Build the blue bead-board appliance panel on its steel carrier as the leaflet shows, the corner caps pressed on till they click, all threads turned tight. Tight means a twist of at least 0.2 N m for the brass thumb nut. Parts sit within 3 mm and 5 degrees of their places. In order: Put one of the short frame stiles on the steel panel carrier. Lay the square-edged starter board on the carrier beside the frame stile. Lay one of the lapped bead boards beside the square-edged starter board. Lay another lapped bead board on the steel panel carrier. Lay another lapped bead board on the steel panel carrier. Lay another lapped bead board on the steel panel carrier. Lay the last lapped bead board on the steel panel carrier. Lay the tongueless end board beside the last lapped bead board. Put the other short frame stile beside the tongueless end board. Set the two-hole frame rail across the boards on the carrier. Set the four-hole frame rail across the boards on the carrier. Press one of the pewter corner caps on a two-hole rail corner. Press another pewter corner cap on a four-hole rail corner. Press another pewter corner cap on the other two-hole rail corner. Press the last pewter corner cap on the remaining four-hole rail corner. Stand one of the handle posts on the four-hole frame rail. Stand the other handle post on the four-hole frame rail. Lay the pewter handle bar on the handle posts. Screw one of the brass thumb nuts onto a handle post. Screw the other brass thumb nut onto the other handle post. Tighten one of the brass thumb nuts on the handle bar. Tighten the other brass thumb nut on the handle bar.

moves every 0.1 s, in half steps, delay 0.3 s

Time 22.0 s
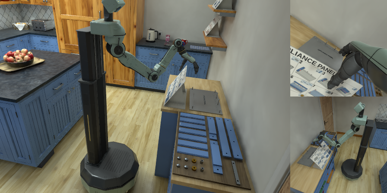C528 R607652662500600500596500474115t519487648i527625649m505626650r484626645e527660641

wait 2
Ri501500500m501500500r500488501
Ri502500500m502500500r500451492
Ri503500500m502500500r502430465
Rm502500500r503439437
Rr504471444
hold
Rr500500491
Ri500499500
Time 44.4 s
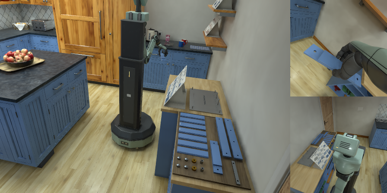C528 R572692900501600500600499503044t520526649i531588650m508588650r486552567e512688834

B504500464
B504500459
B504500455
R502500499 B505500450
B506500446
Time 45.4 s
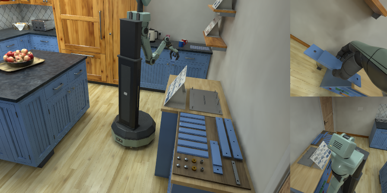C528 R609692870501600500596499472044t520526649i531588650m508588650r486552567e529688828

B507500432
R501498498 B507500431
B507500431
B507500432
B507500434
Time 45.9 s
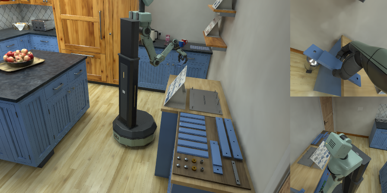C528 R633692836501600500584499446044t520526649i532588650m508589650r486552567e545688816

B507500436
B507500438
B506500441
B506500444
R497498501 B505500448
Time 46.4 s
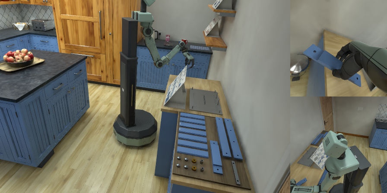C528 R644692804501600500570499428044t520526649i532588650m508589650r486552567e553688806

B505500452
B505500458
B504500463
B503500468
R500500502 B503500474
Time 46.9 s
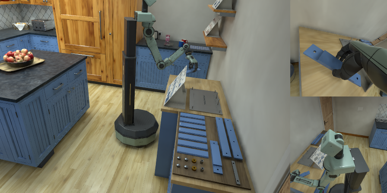C528 R647692773501600500553499415044t520526649i532588650m508589650r486552567e560688793

B503500480
Rt504535489m499482494 B502500486
R500498502 B501500492
hold
hold
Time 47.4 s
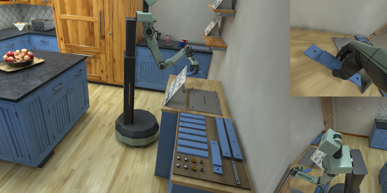C528 R647692759500600499545499410044t520526649i532588650m508589650r486552567e562688787

hold
hold
R517506479500510500500 B500500500
R535514458500522500500
R541518448500532502500
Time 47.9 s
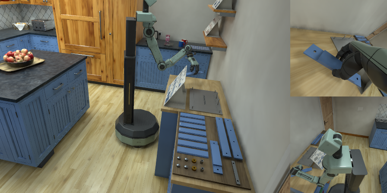C528 R647692759501600499544499410044t520526649i532588650m508588650r486552567e562688787

R543518448498536502500
R543516450498536500500
R541514454498536500500
R539514452498538500500
R539516452498536500500
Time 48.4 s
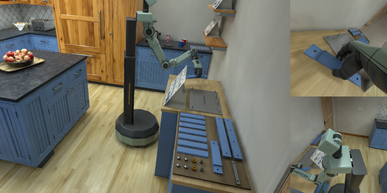C528 R656696747499600499520499402044t520526649i532588650m508588650r486552567e571683784

R541516450498534500500
R543516448498530500500
R541514452500522500500
R534512458500510500500
R524510469
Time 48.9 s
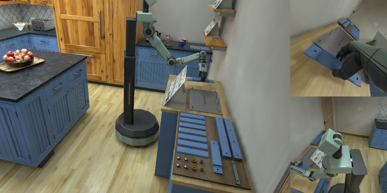C528 R667701733497600499485498401044t520526649i532588650m508588650r486552567e586672778

R511510489
R502508500
R500504502
hold
hold
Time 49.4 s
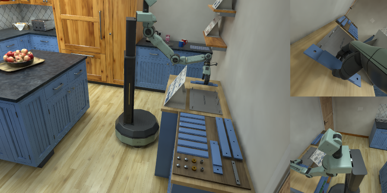C528 R674705725497600499478498402044t520526649i532588650m508588650r486552567e595662773

hold
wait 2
R495500480
R490502457
R487504443
R490504439
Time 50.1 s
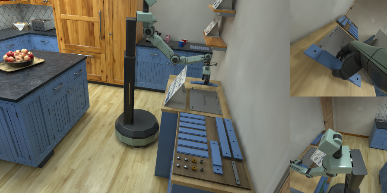C528 R674705725497600499479498402044t520525649i532588650m508588650r486552567e595663773

R491502445
R492500457
R495504478
R498508494
R500506502
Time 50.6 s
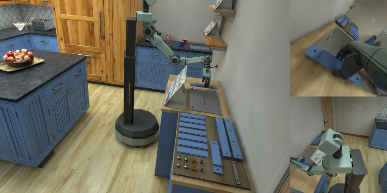C528 R671707711497600499479499402044t520526649i532588650m508588650r486552567e594662767

R500502502
hold
hold
hold
hold
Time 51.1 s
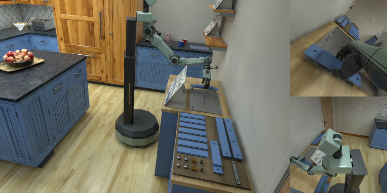C528 R671708708497600499479498402044t520526649i532588650m508588650r486552567e593662765

hold
R500502500
R500506500500502500500
R500508498
R500506498
hold
R502500500
R502500502
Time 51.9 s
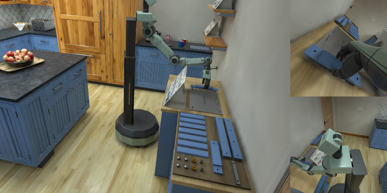C528 R671709708497600499478498403044t520526649i532588650m508588650r486552567e593662765

R502500504
R498502504
hold
R496502502
R496502500
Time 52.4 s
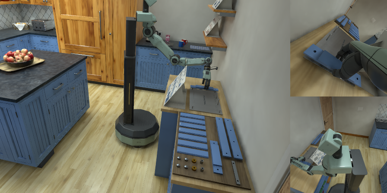C528 R671710708497600499478498403044t520526649i532588650m508589650r486552567e594661765

R498502500
R500504500
R500506500
hold
hold
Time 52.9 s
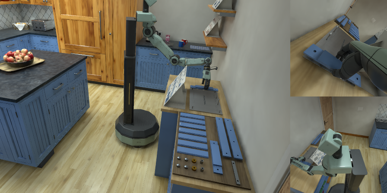C528 R671710708497600499478498402044t520526649i532588650m508589650r486552567e593662765

hold
hold
R500502500
R500506500502500498500
R500508500
R500510500
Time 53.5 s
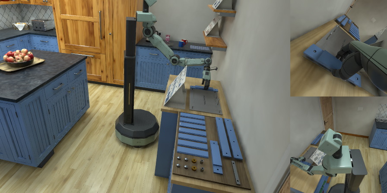C528 R671712708497600499478498402044t520526649i532588650m508589650r486552567e593662765

R500510500
R500510500
R500510500
R500510500
R498510502
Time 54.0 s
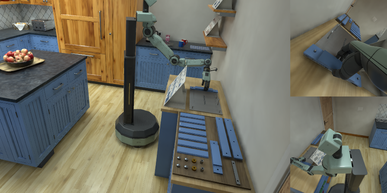C528 R671714708498600500478499402044t520526649i532588650m508589650r486552567e593662765

R498508502
R500506500
R500504500
hold
hold
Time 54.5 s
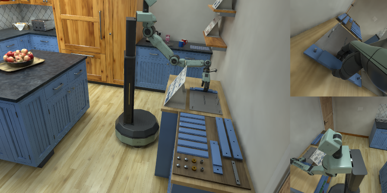C528 R671717708498600500478499402044t520526649i532588650m508588650r486552567e593663765

R500504498
R498504494
R497504490
R497504486
R497504484
R495504482t504537489i497484496m499485495
R495504480
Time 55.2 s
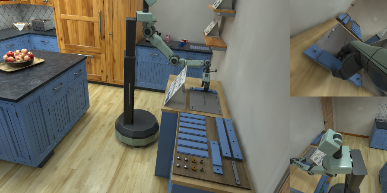C528 R671717707498600500478500402044t520524649i531587650m508587650r486552567e592662765

R493504476i498487497m500487496
R494502472
R492502469t503540489i499487497m500487495
R492502469
R492502469
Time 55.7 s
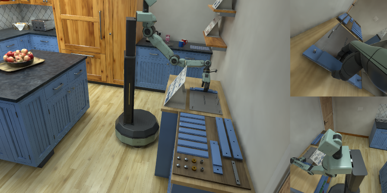C528 R671717706498600501479501402044t520520649i530583649m508583649r486552567e592662764

R492502471
R492502471
R490502471
R490502469
hold
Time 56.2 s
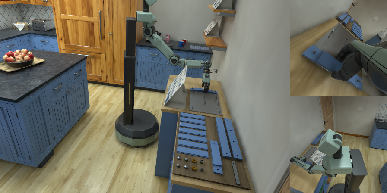C528 R670717702498600501479501402044t520518649i530581649m508581648r486552567e592661762

hold
hold
R495502486
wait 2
R493502484
R493502480
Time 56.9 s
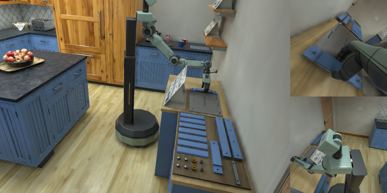C528 R670717701498600501478501402044t519518649i530581649m508581648r486552567e592661761

R491502475t503541489i499490497
R492502471
R492502469
R492502471t503542489
R492502471t503543489
R492502471
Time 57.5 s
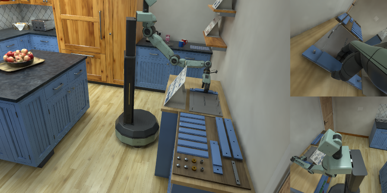C528 R669717700498600501478501402044t519517649i530580649m508581648r486552567e592661760

R492502473
R491502477
R493502484
R495502490
R494502494
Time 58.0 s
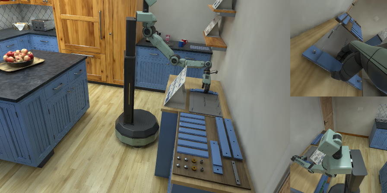C528 R669717697498600501478501402044t519517649i530580649m508580648r486552567e593660759

R496502498
R496502502
R496502504
R496502504t503539490i499486497m499486496
R498504502
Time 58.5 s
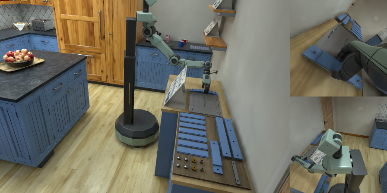C528 R669717697498600501478500402044t520519649i530582649m508582648r486552567e592660759

R498504502
Rt502536490i498484495m500484494
Rt502534491
Rt501518497i499492498m500491497
R496502500t500500501i500500501m499500500
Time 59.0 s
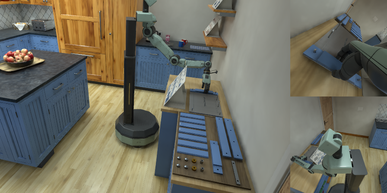C528 R669717698498600500478499402044t520522649i531585650m508585649r486552567e592661760

Rt500499500i500501500
R498500500i500501500m499501500
Rt500500499i500501500
R500498500i500501500m500501500
R500496500t500496499i500505500m500505500r500500501
Rt500495500i500507500m501509500r500498505
Rt500497500m501507500r501497508
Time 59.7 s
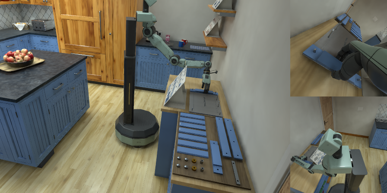C528 R669717698498600500478499402049t520519649i530587650m508587649r486552567e592661760

Rt500501500i500503500m500502500r501497508
Rr500499506
R498486500r500500504
R496460498r500500503
R490432491
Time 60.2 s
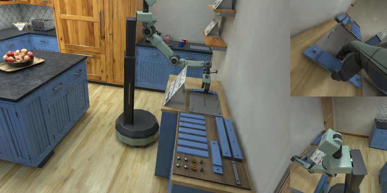C528 R669716698498600500478499402059t520516648i530594650m508595649r487548576e592661760

R481412483
R473404474t499501500
R470404468
R466402466
R462404464500500502500
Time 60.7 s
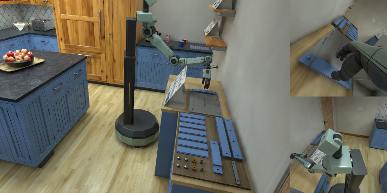C528 R666700695498600500478499402057t520518648i530594650m508594649r487548579e592661759

R462410462500498502500
R464418464500492502500
R470432468500482502500
R477450477500470502500
R483464483500464500500
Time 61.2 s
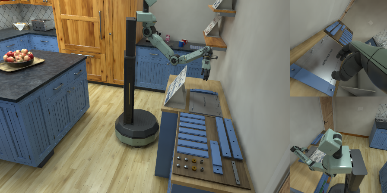C528 R656674686498600499480499402057t519518648i530594650m508594649r487548579e592658752

R485472485500464500500
R485474485500464500500
R485474485500464500500
R487474487500464500500
R487474487500464500500
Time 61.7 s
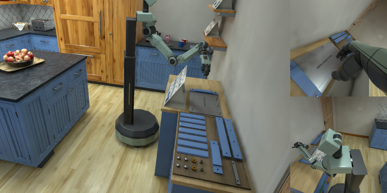C528 R650661680498600499513499401056t519518648i530594650m508594649r487548579e587659745

R485474487500462500500
R485474485502462500500
R485472483502464500500
R483470483500464500500
R483470485500466500500
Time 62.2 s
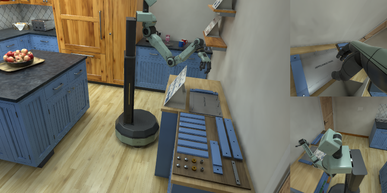C528 R646655676498600498545499411056t519518648i530594650m508594649r487548579e583659740

R481466483502470498500
R485472485502478498500
R490488491
hold
R502500502
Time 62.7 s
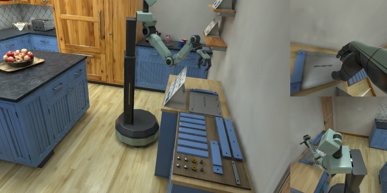C528 R641646671499600498572499430056t519518648i530594650m508594649r487548579e578654729

hold
hold
hold
B500500498
B499500494
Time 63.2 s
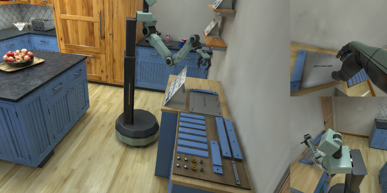C528 R641646671499600498572499431056t519518648i530594650m508594649r487548579e578654729

B499500489
B498500485
B498500481
B498500477
R498498498 B497500473
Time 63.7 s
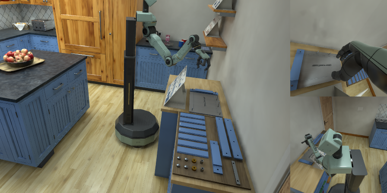C528 R637646667499600498570499428056t519518648i530594650m508594649r487548579e576654727

B496500469
B496500465
R498500500 B496500462
B495500459
B495500455
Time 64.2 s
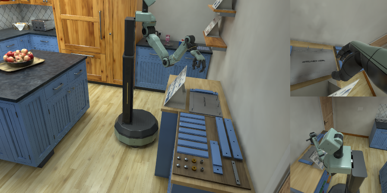C528 R621645652499600498562499421056t519518648i530594650m508594649r487548579e567654718

B495500452
B494500449
R498500500 B493500446
B493500443
B494500441
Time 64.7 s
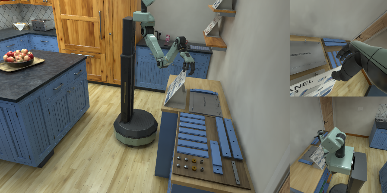C528 R596646635498600498548499413056t519518648i530594650m508594649r487548579e555654710

B493500438
R500500500 B493500436
B493500435
B492501434
R500498500 B492501432
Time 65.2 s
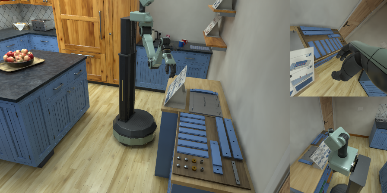C528 R556646617498600499527499404056t519518648i530594650m508594649r487548579e532654699

B492501431
B492501431
B492501430
B492501430
B492501430
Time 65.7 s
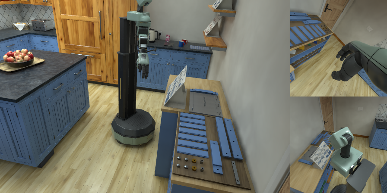C528 R505645608498600499501499400056t519518648i530594650m508594649r487548579e505654694

B492501430
B492501430
B492501431
B492500433
B492500434
